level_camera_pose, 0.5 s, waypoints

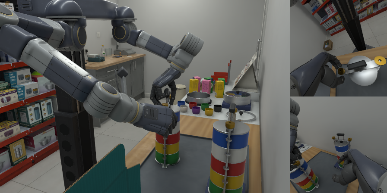R 48 288 656, 20 70 69, 98 -9 -20, 24, tips 15 19 125, 15 74 125, 6 43 74, -10 40 66, -21 39 59. L 71 283 857, 11 99 1, 99 -11 2, 29, tips 15 -25 124, 23 -69 125, 6 -69 125, -10 -41 65, -21 -39 59. Base. Camera 575, -1 29 96, 100 2 0
R512572414520570569598491480024t500500500i500500500m500500500r500500500l500500500 L518571464511599501599489502029t500500500i500500500m500500500r500500500l500500500 B500500500

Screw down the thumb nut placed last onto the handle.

Ri500499500l500500499 L517568464507599510555488582029m499501500r500500501
